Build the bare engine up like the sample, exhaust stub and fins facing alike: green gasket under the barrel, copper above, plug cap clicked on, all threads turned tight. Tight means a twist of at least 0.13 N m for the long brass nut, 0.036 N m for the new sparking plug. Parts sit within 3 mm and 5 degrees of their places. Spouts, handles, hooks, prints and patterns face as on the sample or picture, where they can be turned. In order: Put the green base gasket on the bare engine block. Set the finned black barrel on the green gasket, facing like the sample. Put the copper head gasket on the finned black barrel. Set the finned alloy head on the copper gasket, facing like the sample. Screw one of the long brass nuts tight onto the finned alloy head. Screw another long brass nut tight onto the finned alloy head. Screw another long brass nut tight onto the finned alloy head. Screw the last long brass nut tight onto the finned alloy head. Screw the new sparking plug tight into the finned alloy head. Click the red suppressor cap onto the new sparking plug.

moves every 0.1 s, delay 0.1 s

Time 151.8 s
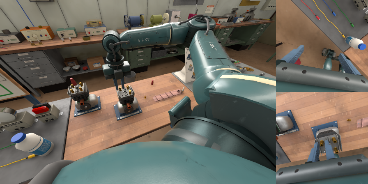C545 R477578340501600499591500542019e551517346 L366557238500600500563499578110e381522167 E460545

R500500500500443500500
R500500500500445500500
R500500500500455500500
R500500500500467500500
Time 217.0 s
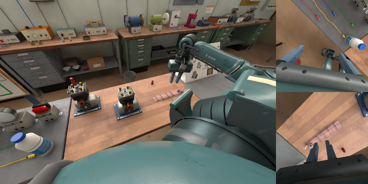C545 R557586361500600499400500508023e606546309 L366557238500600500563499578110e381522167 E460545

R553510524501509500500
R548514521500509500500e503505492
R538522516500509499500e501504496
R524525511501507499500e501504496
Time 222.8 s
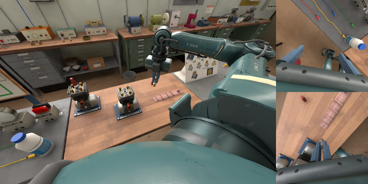C545 R521576350500600500595499469008e593531327 L366557238500600500563500578110e381522167 E460545

R457478485500452500500e467471521
R456479484499452500500
R457478484500453501500
R457479484500452501500
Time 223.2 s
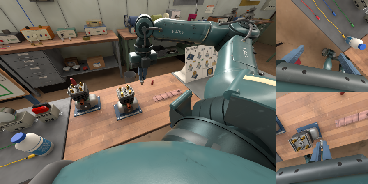C545 R503566344501600499593499537008e579519336 L366557238500600500563500578110e381522167 E460545

R458480485500453500500
R461484486500454500500e461482509
R472498489500456500500e472491506
R484512494500461500500e484501505
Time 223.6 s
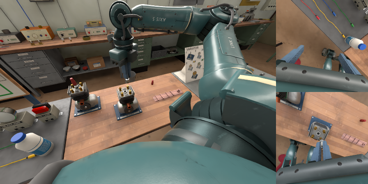C545 R486559338501600499550500587008e562511342 L366557238500600500563500578110e381522167 E460545

R493518498499472500500e494507504
R498515500499483501500
R500508500500492501500
hold
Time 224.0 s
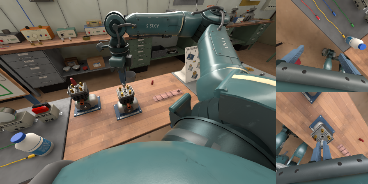C545 R484565337501600499515501599008e558512343 L366557238500600500563499578110e381522167 E460545

R500500500
hold
R500501500
R500506500
R500512501500500499500
R500516501
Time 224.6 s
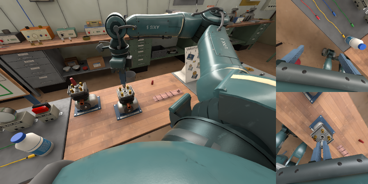C545 R484566337500600499515501599008e558513343 L366557238500600500563499578110e381522167 E460545

R500515501
R500512500
R500509500
hold
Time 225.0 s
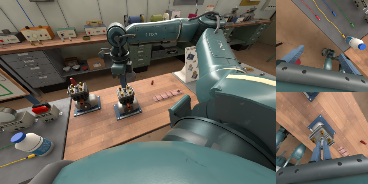C545 R484572337502600499515501599008e557515344 L366557238500600500563499578110e381522167 E460545

hold
hold
R500502501500515500500
R500502501500532500500e500496499
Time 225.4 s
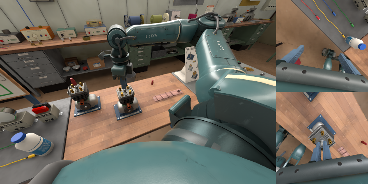C545 R484573337501600499516501599008e557515344 L366557238500600500563499578110e381522167 E460545

R500502501500546500500
R500502501501554500500
R500502501501557500500e500494498
R500502501500559500500
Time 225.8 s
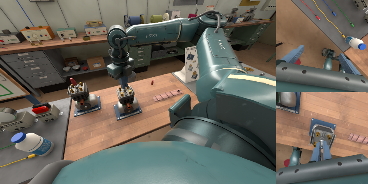C545 R484573337501600499574500567008e557514344 L366557238500600500563499578110e381522167 E460545

R501502501500559500500
R501502501500559500500
R501502501500559499500e499495499
R501502501500559499500
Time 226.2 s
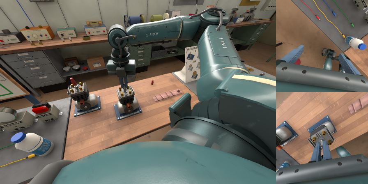C545 R484573337501600499600499491008e558512343 L366557238500600500563499578110e381522167 E460545

R501502500501559499500
R501502500501558499500e499493498
R501502500500558499500
R501502500500560499500
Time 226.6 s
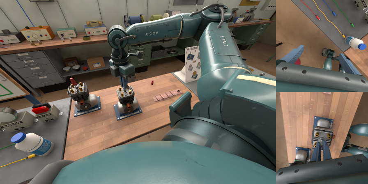C545 R484574337501600499560499420008e558510343 L366557238500600500563499578110e381522167 E460545

R501502500500559499500e499493498
R501502500500558499500
R501502500500558499500
R501502500500559499500e498492497
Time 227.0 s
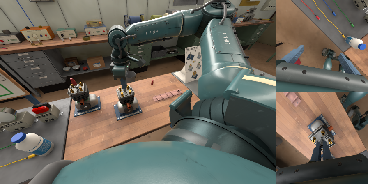C545 R484574337500600499481499402008e557507342 L366557238500600500563499578110e381522167 E460545

R501502500500559499500
R501502500500559499500
R501502500500559499500
R501502499500558499500
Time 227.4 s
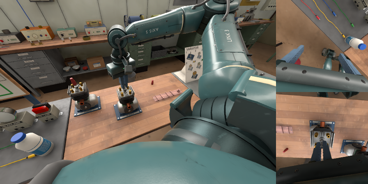C545 R484573337500600499414500448008e557505341 L366557238500600500563499578110e381522167 E460545

R501502499500559499500
R501502500500559499500
R501502500500559499500
R501502500500559499500
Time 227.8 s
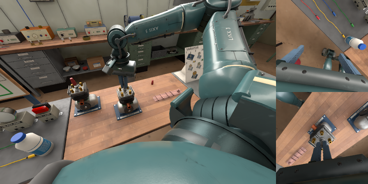C545 R484573337501600500404501529008e557503340 L366557238500600500563499578110e381522167 E460545

R500502500500559499500
R500502500500557500500
R500502500500547500500
R500502499499537499500e494482492
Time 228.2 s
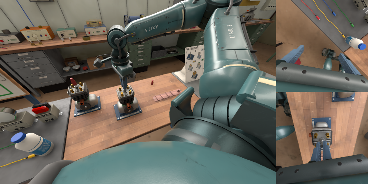C545 R484573337501600500454500589008e556500339 L366557238500600500563499578110e381522167 E460545

R500502500499526499500e491473487
R500502500500514500500
hold
hold
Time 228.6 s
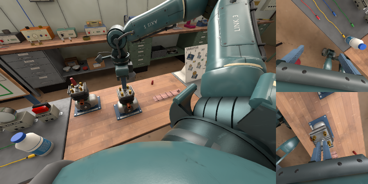C545 R484573337501600499483501599008e554493336 L366557238500600500563499578110e381522167 E460545

R500502500500498499514
R500502500500495499500e501504503
R500501500500486500500e505514508
R501500500500475500500e508522511
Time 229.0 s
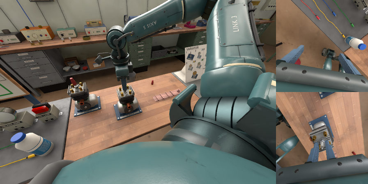C545 R484574337502600499478501598022e554494336 L366557238500600500563499578110e381522167 E460545

R501500500499462500500
R500500500499451500500e505518508
R499499500500445501500
R500500500500444501500
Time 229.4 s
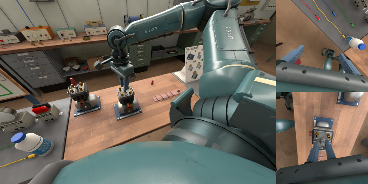C545 R484574337501600499428502569022e556502340 L366557238500600500563499578110e381522167 E460545

R500500500500443500500
R500500500500444500500
R500500501500444500500
R500500500499444500500
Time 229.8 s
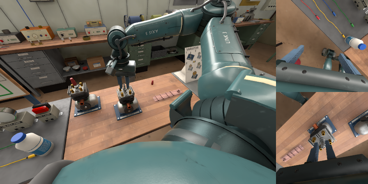C545 R484574337501600500400501495022e557506342 L366557238500600500563499578110e381522167 E460545

R500500500499444500500e501506502
R500500500500444500500
R500500500500443501500e501504501
R500500500500443500500
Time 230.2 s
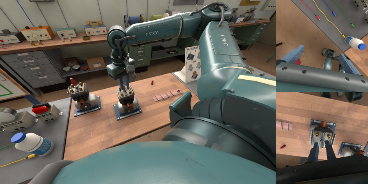C545 R484574337501600499435501424022e557509342 L366557238500600500563499578110e381522167 E460545

R500500500500444500500
R500500500499444500500e501504501
R500500500499444500500
R500499500500444500500
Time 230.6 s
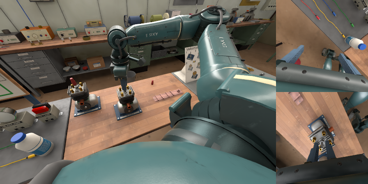C545 R484574337501600499510499400022e557511343 L366557238500600500563499578110e381522167 E460545

R500500500500444500500
R500500500499444501500e501504501
R500500500499443500500
R500500500500443500500
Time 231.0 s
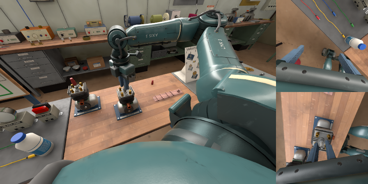C545 R484574337501600499578498438022e558514344 L366557238500600500563499578110e381522167 E460545

R500500500500444500500e500504501
R500500500499444500500
R500500500499443500500e501503501
R500500500500444500500
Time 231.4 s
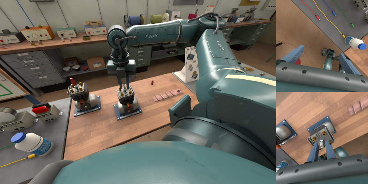C545 R484574337502600499599499515022e558515344 L366557238500600500563499578110e381522167 E460545

R500500500500444501500
R500500500500443500500e501501500
R500500500500444500500
R500499500500445500500
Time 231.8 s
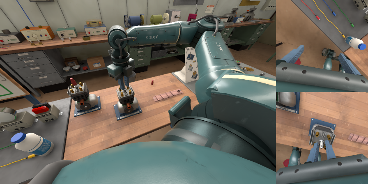C545 R484574337501600500558500582022e558517344 L366557238500600500563500578110e381522167 E460545

R500500500499455500500
R500500500499467500500
R500500500500482500500
hold
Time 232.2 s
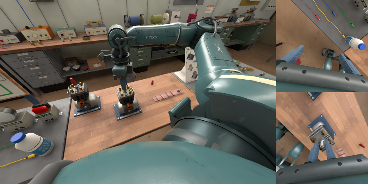C545 R484573337501600499503501600022e558518345 L366557238500600500563499578110e381522167 E460545

hold
R500500500500500500494
hold
hold
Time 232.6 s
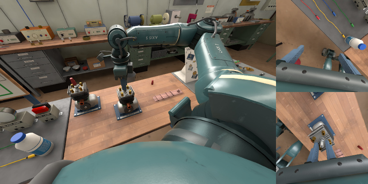C545 R484573337501600499501501600017e558518345 L366557238500600500563499578110e381522167 E460545

R500500500500501500494
hold
R500500500500500500497
hold
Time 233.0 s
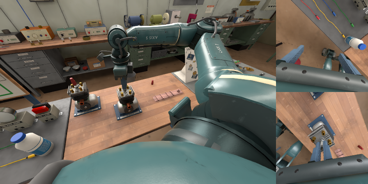C545 R484573337501600499501501600008e558518345 L366557238500600500563499578110e381522167 E460545

hold
R500500500500502500500
R500500500500511500497e500495499
R500500500500523500500
R500500500500538500500
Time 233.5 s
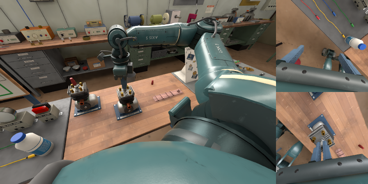C545 R484573337501600499507501600008e558518345 L366557238500600500563499578110e381522167 E460545

R500500500500550500500
R500500500500555500500
R500500501500556500500e500493498
R500500501500557499500
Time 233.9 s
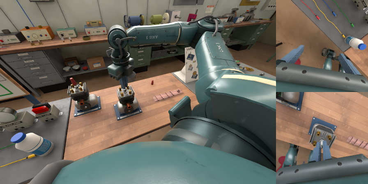C545 R484574337501600499566500576008e558517345 L366557238500600500563499578110e381522167 E460545

R500500501501557499500
R500500501501557500500
R501500501501556500500
R501500501500556499500e500495499
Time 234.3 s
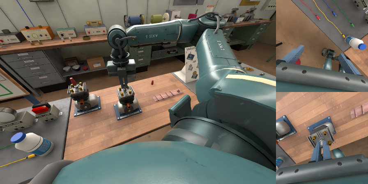C545 R484573337501600499600499504007e558515344 L366557238500600500563499578110e381522167 E460545

R501500501500556499500
R501500501501557499500
R501500501501557499500e500493498
R502500501501557499500
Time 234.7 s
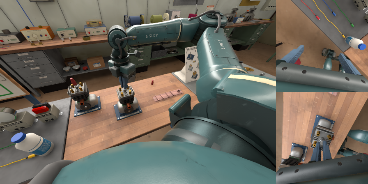C545 R484574337501600499572499431008e558514344 L366557238500600500563499578110e381522167 E460545

R502500501500556499500
R502500501500556499500
R502500500500556498500e499494499
R502500500500556498500
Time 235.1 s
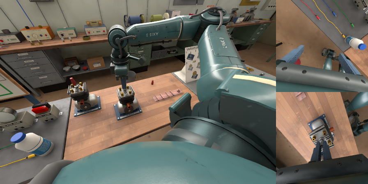C545 R483573337500600499500499400008e558512343 L366557238500600500563499578110e381522167 E460545

R502500500500556499500e499490497
R502500500500557499500
R502500500500557498500
R502500499500556499500
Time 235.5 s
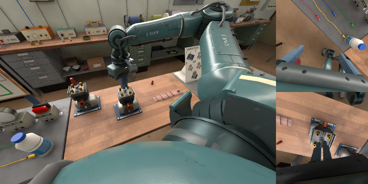C545 R484574337500600499427500431008e558509342 L366557238500600500563499578110e381522167 E460545

R502500499500556499500
R501500499499556499500e498492497
R501500499500556499500
R501500499500556499500
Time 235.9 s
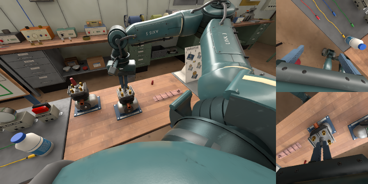C545 R484574337501600500400501505008e557507341 L366557238500600500563499578110e381522167 E460545

R501500499500557499500
R501500499500557499500e498493498
R500500499500554500500
R500500499500544500500e498491497
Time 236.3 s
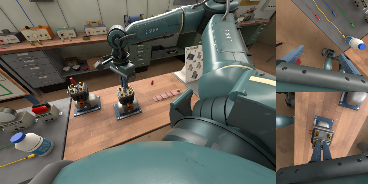C545 R484574337501600500435501576008e557504340 L366556238500600500563499578110e381522167 E460545

R500500500500533500500e496483493
R500500500500518499500
R500500500500507500500
hold
